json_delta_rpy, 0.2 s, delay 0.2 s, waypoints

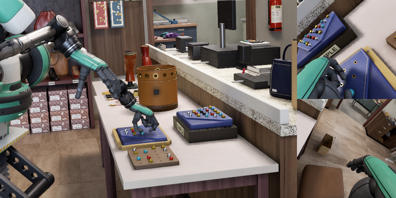R 409 -126 330, 0 0 -100, 100 0 0, 96, tips 15 -12 123, 21 106 124, 4 106 125, -13 107 122, -28 104 102. L 432 499 38, -1 -1 -100, -95 -32 1, 12, tips 17 -28 105, 17 -66 108, 7 -44 73, -10 -40 63, -22 -39 59. Camera 790 -1491 590, -16 97 -20, 99 16 -6

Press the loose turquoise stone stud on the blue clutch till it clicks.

{"right": {"position": {"x": -5.7, "y": -3.1, "z": 0.0}}, "left": {"position": {"x": -1.9, "y": -0.5, "z": -26.0}, "rotation": {"roll": 0.2, "pitch": 0.0, "yaw": 0.0}, "thumb": {"thumb_x": 0.4, "thumb_y": 0.3, "thumb_z": 1.2}, "index": {"index_x": 0.0, "index_y": 0.0, "index_z": -0.1}, "middle": {"middle_x": 0.0, "middle_y": 1.0, "middle_z": 0.5}, "ring": {"ring_x": 0.0, "ring_y": 0.0, "ring_z": 2.3}, "little": {"little_x": 0.1, "little_y": -0.1, "little_z": 0.8}}}
